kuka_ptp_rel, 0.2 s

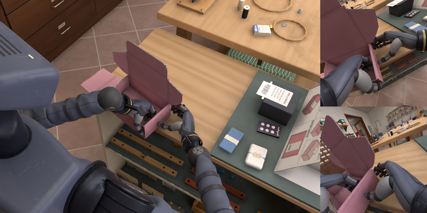R joints 26 44 -55 96 128 -5 -14, 537 -68 845, 9 92 -39, 99 -3 16, 62, tips 15 7 124, 21 84 125, 4 85 125, -13 85 121, -27 87 109. L joints 28 14 -51 112 13 -86 59, 466 -27 834, -9 -26 -96, -100 6 8, 48, tips 18 -14 125, 19 -77 125, 4 -78 125, -13 -78 121, -28 -80 109. Torso joints 686. Base. Camera -100 -395 1800, 54 30 -78, 52 -86 3

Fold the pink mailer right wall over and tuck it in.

R: PTP_REL {A1 0.08, A2 -0.12, A3 -0.13, A4 -0.07, A5 -0.06, A6 0.10, A7 0.03}
R: GRIP(47.5)
R: SET_thumb({thumb_x -1.6, thumb_y 0.9, thumb_z -0.2})
L: PTP_REL {A1 1.74, A2 1.10, A3 -1.06, A4 -0.80, A5 3.98, A6 2.21, A7 -3.58}
L: GRIP(33.0)
L: SET_thumb({thumb_x -1.2, thumb_y -0.5, thumb_z 0.3})
